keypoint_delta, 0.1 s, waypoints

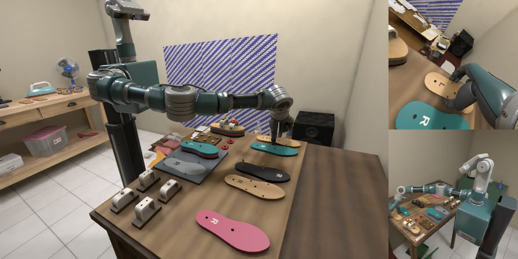R 310 366 701, 1 100 0, 56 -1 83, 49, tips 15 9 124, 24 73 125, 6 75 125, -10 41 65, -21 39 59. Base. Camera 390, -3 39 92, 100 9 0

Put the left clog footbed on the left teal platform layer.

R498500499511500514493499487t501518498i499493498m500492498r500500497l500500498 B500500500
